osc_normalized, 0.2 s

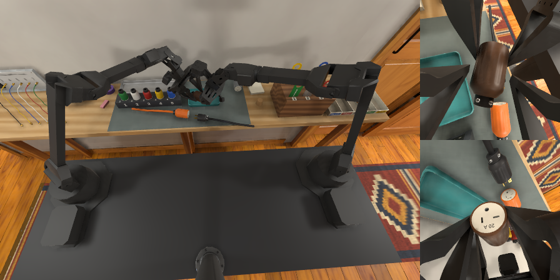R 390 -11 939, 26 44 -86, -87 50 -1, 40. L 404 18 947, -29 -56 -78, -87 49 -3, 55. Camera -140 -4 1490, 50 -3 -86, -6 -100 0

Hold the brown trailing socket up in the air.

[0.000, 0.000, 0.000, 0.000, 0.000, 0.000, 0.08, -0.018, -0.026, -0.043, 0.006, 0.014, 0.001, -0.68]
